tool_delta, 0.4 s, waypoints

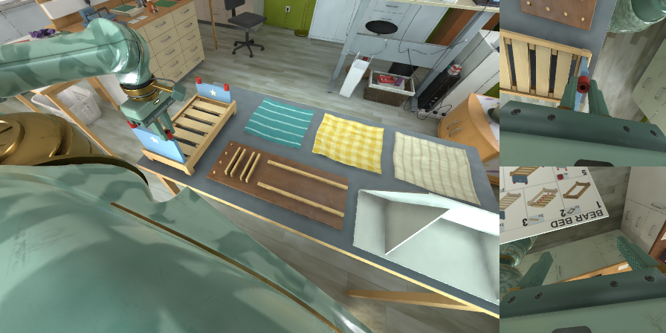R 604 159 20, 10 94 -32, 93 -20 -31, 110. L -230 354 350, 1 100 -1, -39 0 -92, 19. Base. Head 37 56. Camera 544, 0 83 56, 100 0 0

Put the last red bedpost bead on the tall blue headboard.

R501499499500500498500 L499500509499499500481 B500500500
